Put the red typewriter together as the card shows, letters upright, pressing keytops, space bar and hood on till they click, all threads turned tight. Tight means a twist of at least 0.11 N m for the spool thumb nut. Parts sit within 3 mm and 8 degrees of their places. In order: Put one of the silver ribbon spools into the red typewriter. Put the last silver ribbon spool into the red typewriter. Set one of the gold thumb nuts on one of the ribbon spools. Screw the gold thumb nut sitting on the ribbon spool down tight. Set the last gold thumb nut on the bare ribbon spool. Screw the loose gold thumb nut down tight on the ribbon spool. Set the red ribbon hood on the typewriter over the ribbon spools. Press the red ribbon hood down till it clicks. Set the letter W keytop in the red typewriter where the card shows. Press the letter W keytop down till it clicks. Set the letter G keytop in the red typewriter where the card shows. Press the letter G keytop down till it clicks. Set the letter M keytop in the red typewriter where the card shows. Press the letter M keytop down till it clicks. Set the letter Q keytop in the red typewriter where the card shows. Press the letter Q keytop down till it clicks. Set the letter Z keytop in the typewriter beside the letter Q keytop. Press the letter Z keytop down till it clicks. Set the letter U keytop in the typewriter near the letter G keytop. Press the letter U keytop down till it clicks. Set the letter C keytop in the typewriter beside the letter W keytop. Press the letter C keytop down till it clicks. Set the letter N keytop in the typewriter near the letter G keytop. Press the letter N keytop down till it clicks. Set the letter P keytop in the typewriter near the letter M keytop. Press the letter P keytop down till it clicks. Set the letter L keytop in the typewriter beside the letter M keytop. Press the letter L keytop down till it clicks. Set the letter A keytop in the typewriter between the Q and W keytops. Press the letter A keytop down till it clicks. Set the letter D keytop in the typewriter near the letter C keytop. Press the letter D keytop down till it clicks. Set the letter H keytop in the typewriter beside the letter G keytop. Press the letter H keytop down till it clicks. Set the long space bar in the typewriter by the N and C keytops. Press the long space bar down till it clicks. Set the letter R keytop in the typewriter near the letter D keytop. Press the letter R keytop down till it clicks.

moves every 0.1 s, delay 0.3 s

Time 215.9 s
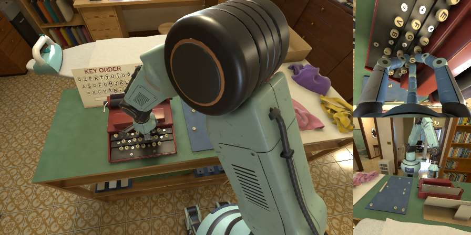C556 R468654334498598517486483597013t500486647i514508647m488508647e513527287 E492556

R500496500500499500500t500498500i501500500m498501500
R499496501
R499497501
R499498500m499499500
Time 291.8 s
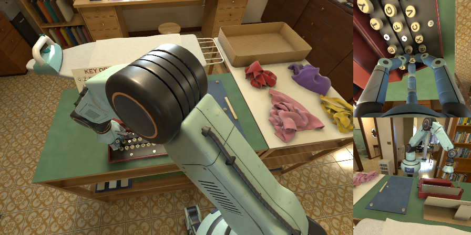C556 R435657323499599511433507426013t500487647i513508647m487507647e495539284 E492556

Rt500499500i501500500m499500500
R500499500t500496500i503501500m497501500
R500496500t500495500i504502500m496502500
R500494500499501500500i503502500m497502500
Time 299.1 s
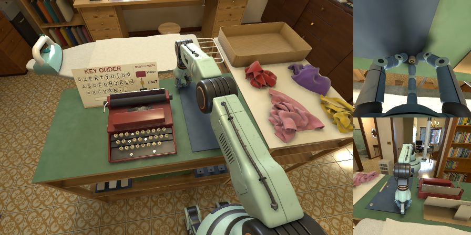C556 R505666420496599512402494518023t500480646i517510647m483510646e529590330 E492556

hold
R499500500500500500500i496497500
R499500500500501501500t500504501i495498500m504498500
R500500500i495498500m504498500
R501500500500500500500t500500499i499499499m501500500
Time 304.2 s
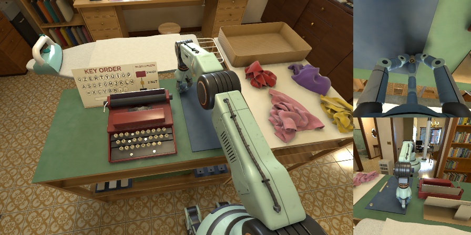C556 R507666411500600500402500519013t500485647i513508648m487507648e529584329 E492556

Ri498499499m502499499
hold
R500499500
R500496500
R500492500
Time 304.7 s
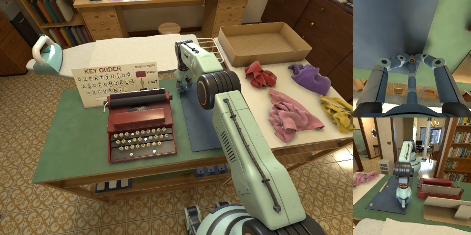C556 R507666411500600500402500519013t500485647i513507647m487507647e529584329 E492556

R500486500
R500479500
R500471501
R500465500499499500500
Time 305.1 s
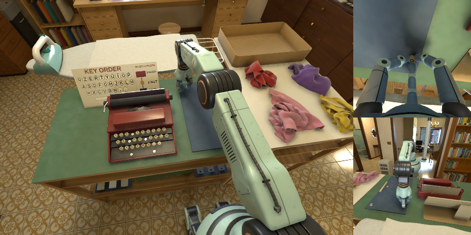C556 R507664411500600500402500519013t500485647i513507647m487507647e529582329 E492556

R499462498499497500500
R498462495500496500500
R495465487501494500500
R493469479500493500500
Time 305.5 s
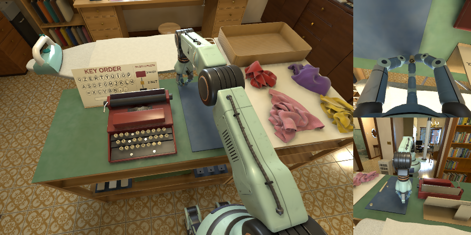C556 R507650411500600500402500518013t500485647i513507647m487507647e530576327 E492556

R490474472500493500500
R488481468500493500500
R488486465500492500500
R487490464500492500500
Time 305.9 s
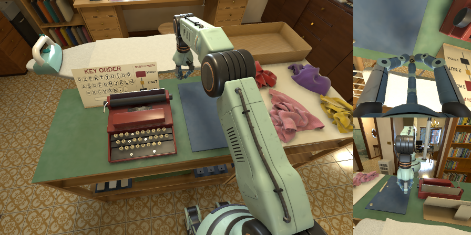C556 R505636404500600501400500509013t500485647i513507647m487507647e529557320 E492556

R486493464500493500500
R485495464500493500500
R485497464500493499500
R485498464500493499500
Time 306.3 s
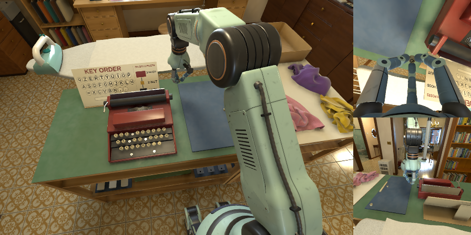C556 R500630389500600502400500497013t500485647i513507647m487507647e528540309 E492556

R485499464500492500500
R484499464500492500500
R483500464500493500500
R482500465500493500500
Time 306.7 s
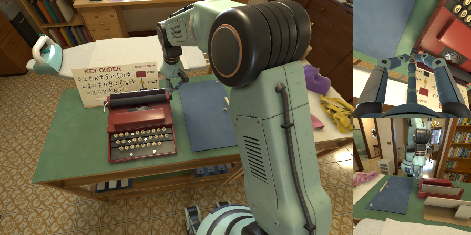C556 R493629373500600503401501486013t500485647i513507647m487507647e527530299 E492556

R480500466500493500500
R479500467500493500500
R478500468500493500500
R477500468500492500500
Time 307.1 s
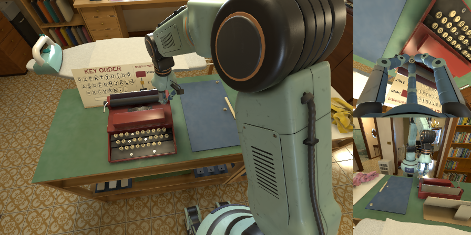C556 R486629357500600504403501475013t500485647i513507647m487507647e526523290 E492556

R475499470500492500500
R472500472500493500500
R470500475500493500500
R469501477500493500500
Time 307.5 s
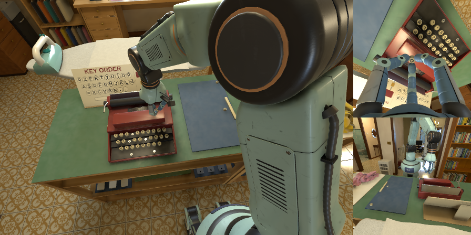C556 R476629343500600505407502464013t500485647i513507647m487507647e523520283 E492556

R467503480500493500500
R466508483500493500500
R469516486500492500500
R473523489501492500500
